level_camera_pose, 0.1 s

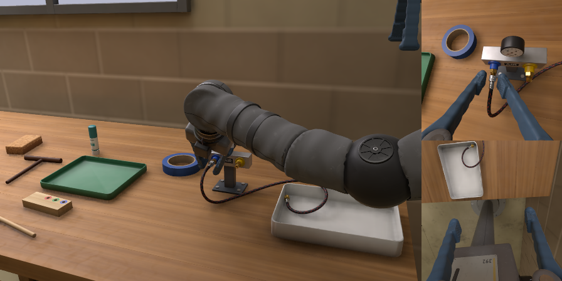R 392 110 827, 0 100 0, 26 0 97, 124. L -14 399 873, -2 78 62, 89 30 -35, 22. Camera 485, -1 36 93, 100 3 0
R598528457500600500526500597124 L496600468498578562589530465022

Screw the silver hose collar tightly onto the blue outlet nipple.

L496599468513582556593510464022
